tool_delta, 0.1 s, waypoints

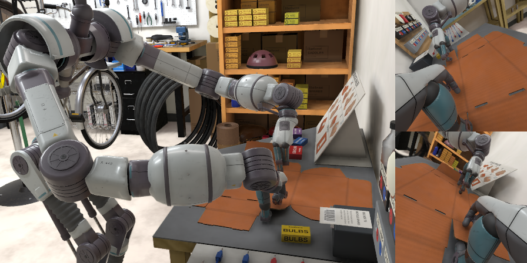R 182 587 985, 10 98 15, 51 -18 84, 24, tips 24 27 134, 25 89 135, 9 55 93. L 256 569 1243, 0 100 0, 21 0 98, 48, tips 21 -12 153, 21 -106 155, 9 -54 90. Base. Camera 591, -2 32 95, 100 6 0

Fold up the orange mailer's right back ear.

R499509478501501499499t501501499i500500500m500499500 L499502514500501500508t500505500i500496500 B500500500
